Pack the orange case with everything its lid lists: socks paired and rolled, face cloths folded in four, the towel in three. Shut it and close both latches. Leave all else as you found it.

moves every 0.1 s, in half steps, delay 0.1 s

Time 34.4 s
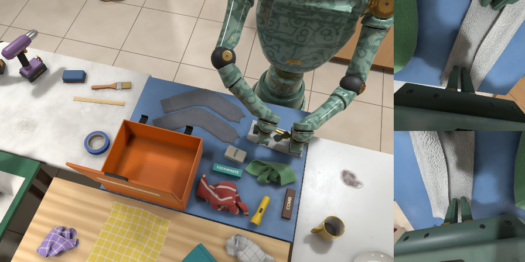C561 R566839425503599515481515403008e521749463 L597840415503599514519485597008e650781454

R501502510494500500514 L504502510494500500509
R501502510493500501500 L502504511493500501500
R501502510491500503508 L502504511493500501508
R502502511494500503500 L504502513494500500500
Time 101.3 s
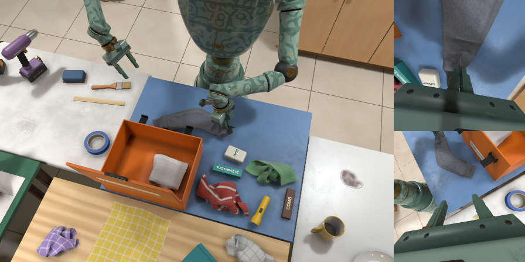C561 R427792482547582467443500418059e390722567 L527831436522596485557500582004e585775468

L494496505485500478500
L494496505485500478500
L494498505485500478500
L493500507484500477500
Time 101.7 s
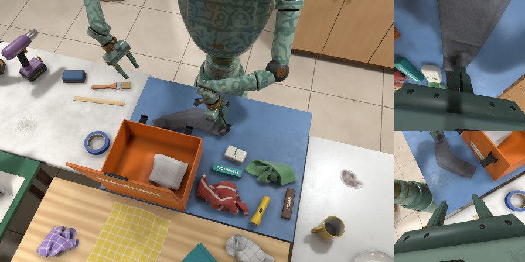C561 R427792482547582467443500418059e390722567 L526830437538589474557500582004e576775469

L493502507484500477500
L491504505484500477500
L493504507484500477500
L493504507484502477500
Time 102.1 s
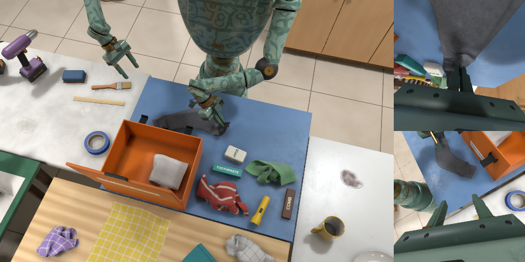C561 R427792482547582467443500418059e390722567 L524831438553576464556500583004e566776472

L493504507485502478500
L493502507485500478500
L493502507484500480500
L493500504489500488500
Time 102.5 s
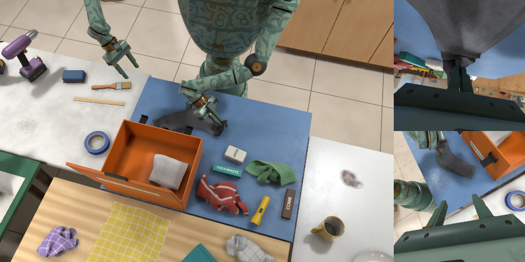C561 R427792482547582467443500418059e390722567 L523832440565561455557500582004e556776478

hold
hold
L503500500
hold
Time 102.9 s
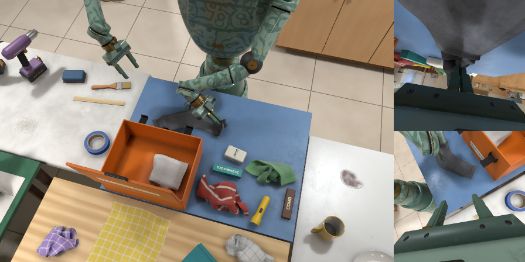C561 R427792482547582467443500418059e390722567 L522832440567557453557501582004e552776480

hold
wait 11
L497502503
L494504505500500497500
L491506505
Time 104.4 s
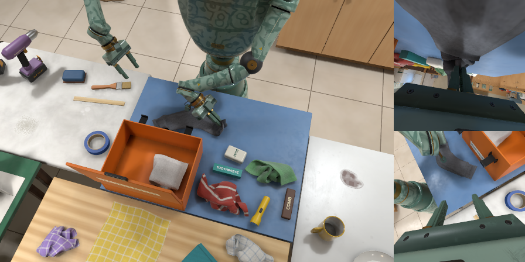C561 R427792482547582467443500418059e390722567 L521832441567557453557500582004e552776480

L490506507499502499500
L491506508
L493504507500500500514
L494504505
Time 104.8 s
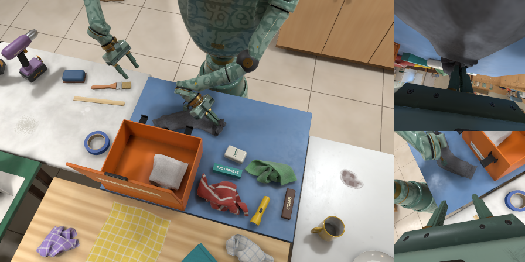C561 R427792482547582467443500418059e390722567 L519834442568556453557500582004e548775481

L496504504500500500532
L494500505
L493498507
L487496509503500506500
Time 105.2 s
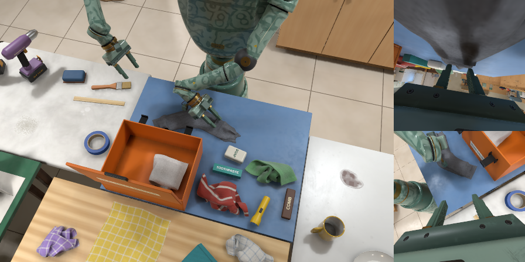C561 R427792482547582467443500418059e390722567 L518834443568556453557500582036e546774482

L484492512507500510504
L483490514508500512500
L483488514508498512500
L487484509508492514500
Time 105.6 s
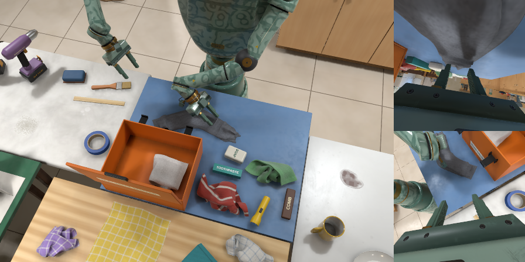C561 R427792482547582467443500418059e390722567 L514832446564563456557500582040e547775482

L496482504509486516505
L501482501509484516500
L499482501508484517500e516500488
L497480500508484517500e519478458
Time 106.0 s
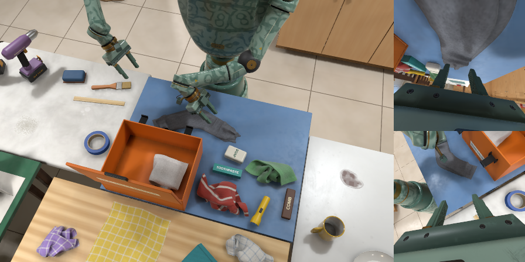C561 R427792482547582467443500418059e390722567 L513829447559573467548501588045e550776482

L497478500509482519505e522468447
L499480501509482519500e523472454
L500482503508482517500e523474460
L506486500505478514500e522476465
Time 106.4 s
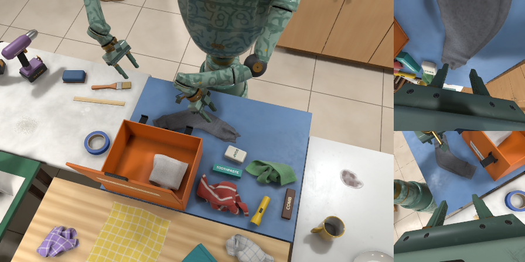C561 R427792482547582467443500418059e390722567 L512824447551583479536501593050e554771472

L511494498499472514500e525480468
L514498498497470514500e528480471
L513496496497470514503e526480473
L513496496497470514500e528480474
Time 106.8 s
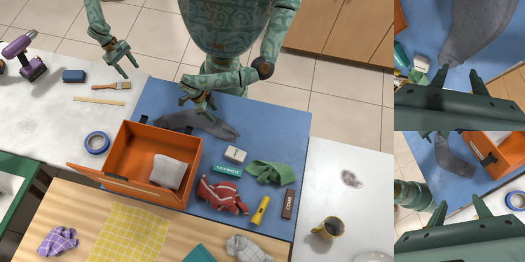C561 R427792482547582467443500418059e390722567 L515823446545588488516505599051e560766465

L513498496497470514500e529484476
L513496496495470513500
L513496496495470513500
L512496495497470514500
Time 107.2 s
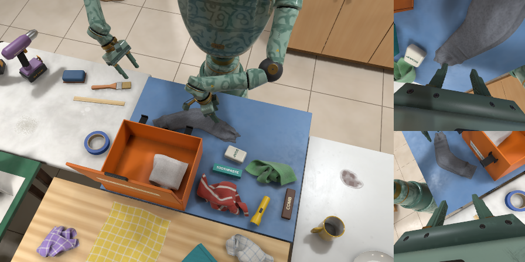C561 R427792482547582467443500418059e390722567 L517822445538592495492509599053e567763460

L513498496497470514503
L513498496497470514500
L513496493497472514500
L513496493495472513500
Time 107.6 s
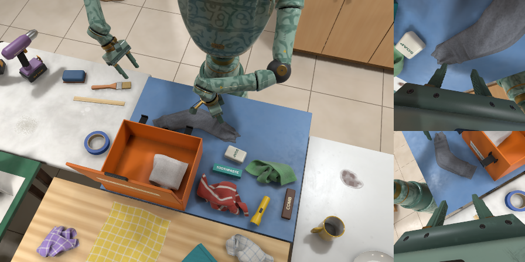C561 R427792482547582467443500418059e390722567 L520822444528596500468510594056e574763459

L513496496497470511500
L512498495498470513500
L512498495497470514500
L513496493495472513500
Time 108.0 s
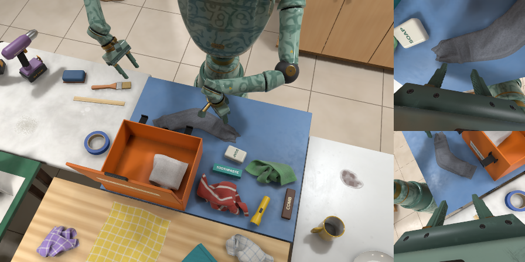C561 R427792482547582467443500418059e390722567 L523821443518598502447508584056e582764458

L513496493495472513503
L512496495497470514500
L510496493497470514500
L512496492495470513500
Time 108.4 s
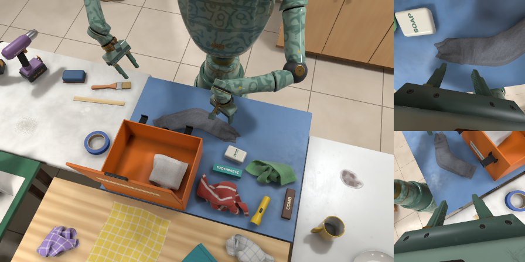C561 R427792482547582467443500418059e390722567 L525820441507600502428504569059e590764459

L513496493495472513500e532512514
L507496496497484508500
hold
L500500500500500500500
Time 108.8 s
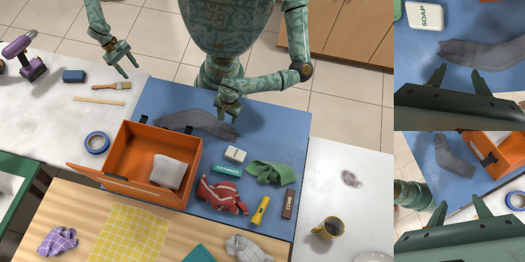C561 R427792482547582467443500418059e390722567 L527820440500600500418500557059e596766461

hold
L500502500500500500496
L499520499
L494538497500500500495
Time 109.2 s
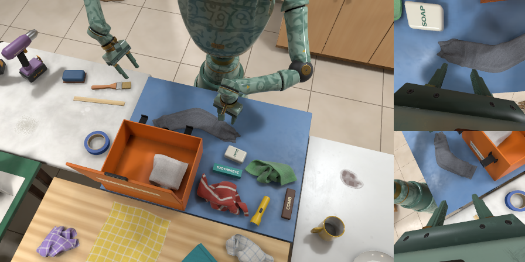C561 R427792482547582467443500418059e390722567 L527821440500600500418500557055e596766462

L493546496
L493546493500500500496
L493544493
L495542494
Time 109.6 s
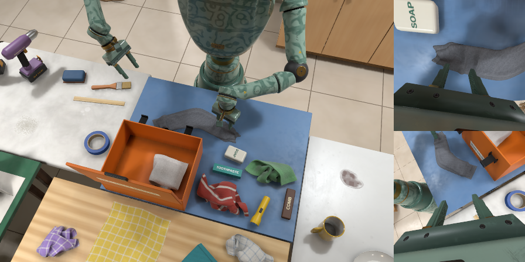C561 R427792482547582467443500418059e390722567 L525831439500600501418500557046e593770464

L497532497
L500520500
L501514501
L500514500
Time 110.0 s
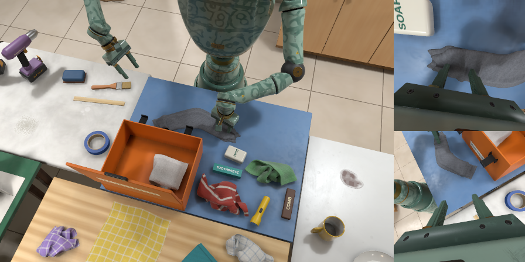C561 R427792482547582467443500418059e390722567 L525838438500600500418500557046e591772466

L500514500
L500512500
hold
L501502501
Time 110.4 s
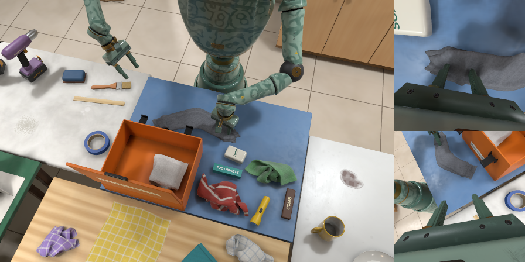C561 R427792482547582467443500418059e390722567 L525840438500600500418500557046e590773467

hold
hold
L500502500500500500490
L500502500500500500490
hold
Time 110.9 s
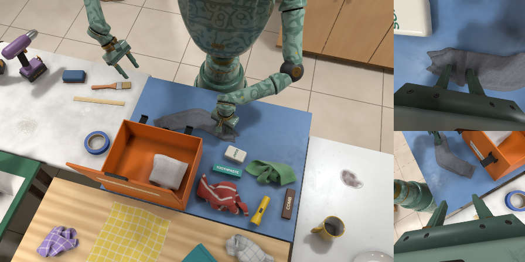C561 R427792482547582467443500418059e390722567 L525840438500600500418500557036e590774467

L501500501500500500503
L501500501500500500495
L501502501500500500490
hold
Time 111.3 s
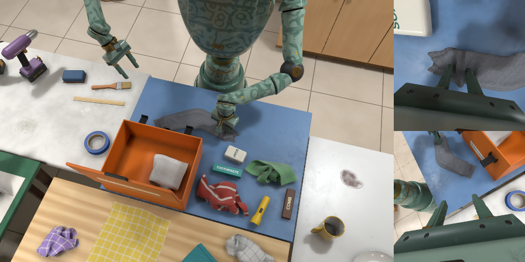C561 R427792482547582467443500418059e390722567 L525840438500600500418500557030e590774467

L500502500500500500504
L500502500500500500496
hold
hold
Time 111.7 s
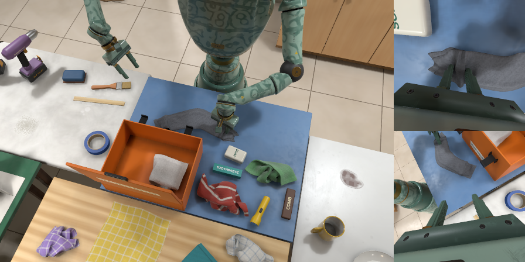C561 R427792482547582467443500418059e390722567 L525840438500600500418500557026e590774467

hold
L501500501500500500492
hold
hold
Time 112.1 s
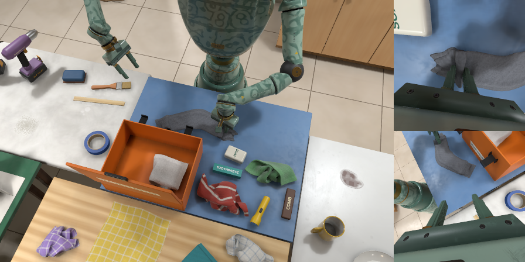C561 R427792482547582467443500418059e390722567 L525840438500600500418500557018e590774467

L500502500500500500494
hold
hold
L501502501500500500495
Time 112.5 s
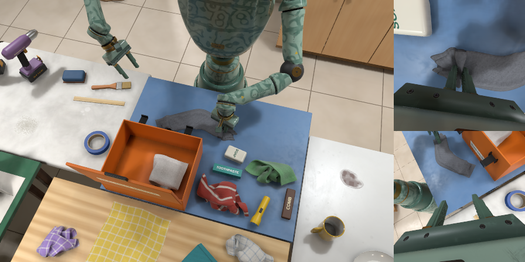C561 R427792482547582467443500418059e390722567 L525840438500600500418500557012e590774467

hold
hold
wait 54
R515488489492494488496 L496474504
R529476478487488477491 L488446508
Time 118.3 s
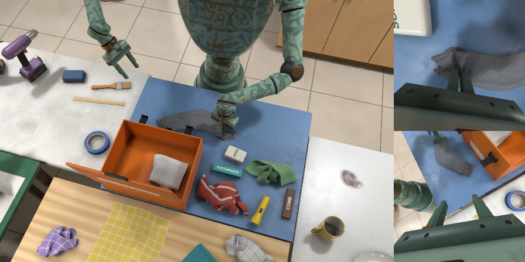C561 R427792482547582467443500418059e390722567 L525840438500600500418500557007e590774467

R533472474485488475500 L486434508
R533474474485488475500 L487436507500502500500
R538476476485488475500 L487444507500512500500
R538480476487490477497 L488456508501522499500
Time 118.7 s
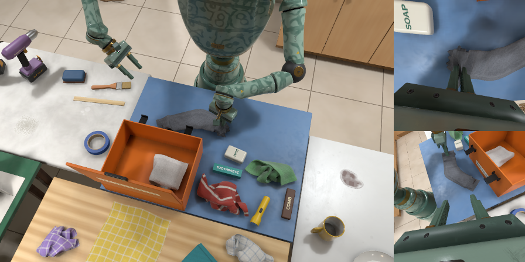C561 R434787477564568465451501413050e390723563 L522827440500600499418500558007e591770464

R539482477490490477500 L487460509501528499500
R539484477491490478500 L487462509500528500500
R533484480491492481500 L490466507500524500500
R532486484492492483500e502526482 L491470505500522500500
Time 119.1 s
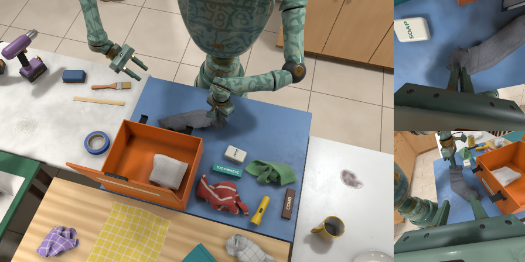C561 R443783471577553465458501409047e389725556 L519818441500600500431500572007e589766460

R532486484492492483500e506548489 L491470505500522500500
R533486483491492481497e512566492 L488466508500524500500
R530486480487492480500e515566489 L488462508499526499500
R528488480481492485500e515554489 L496470504494524500500
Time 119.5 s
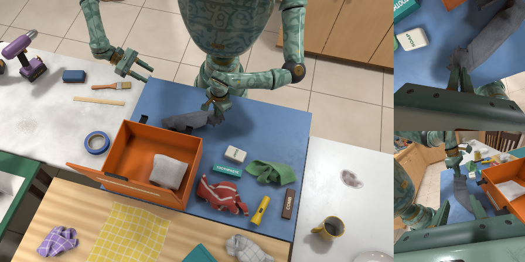C561 R450780467586540468465500406045e391735553 L517811443500600499445500583007e588763458

R525492480475494493500e513544491 L500476503489520500500
R523494481472494496500e513538491 L503478503487518498500
R522494482470494495500e515538486 L501478501489518500500
R522494482472492496500e516538485 L500476500487518501500
